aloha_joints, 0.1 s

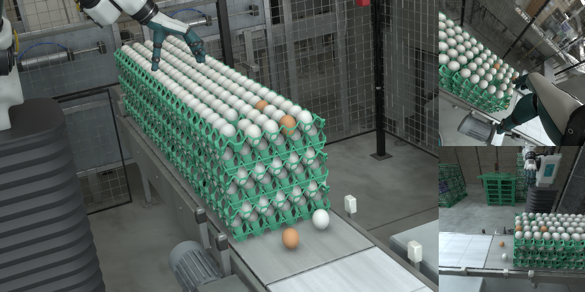R joints -8 147 138 66 -24 90, 449 -240 1116, 0 0 -100, 100 0 0, 96, tips 15 -12 123, 21 106 124, 4 100 125, -13 104 122, -28 104 103. Torso joints 328. Camera 38 -1681 1516, 30 87 -39, 92 -37 -13
[-0.133, 2.560, 2.402, 1.158, -0.418, 1.566, 1.00, 0.015, -0.012, 0.123, 0.021, 0.106, 0.124, 0.004, 0.100, 0.125, -0.013, 0.104, 0.122, -0.028, 0.104, 0.103, 0.328]

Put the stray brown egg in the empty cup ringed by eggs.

[-0.132, 2.565, 2.403, 1.159, -0.416, 1.569, 0.77, 0.015, -0.012, 0.123, 0.016, 0.106, 0.124, 0.006, 0.046, 0.087, -0.011, 0.041, 0.089, -0.022, 0.050, 0.099, 0.328]
